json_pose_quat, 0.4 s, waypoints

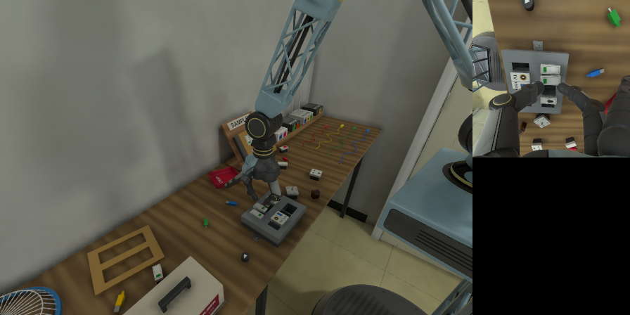R 501 269 903, 0 0 -100, 98 20 0, 25, tips 0 -26 175, 30 125 157, 0 22 178, -30 125 157. Camera 87 687 1431, 67 -52 -53, -62 -79 -2
{"arm": {"position": [0.501, 0.269, 0.903], "rotation": [0.000, 0.634, 0.774, -0.002], "gripper": 0.025, "thumb": [0.000, -0.026, 0.175], "index": [0.030, 0.125, 0.157], "middle": [0.000, 0.022, 0.178], "ring": [-0.030, 0.125, 0.157]}}

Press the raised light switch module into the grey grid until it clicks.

{"arm": {"position": [0.504, 0.271, 0.899], "gripper": 0.013, "thumb": [0.000, -0.020, 0.175], "index": [0.030, 0.125, 0.156], "middle": [0.000, 0.016, 0.178], "ring": [-0.030, 0.125, 0.156]}}
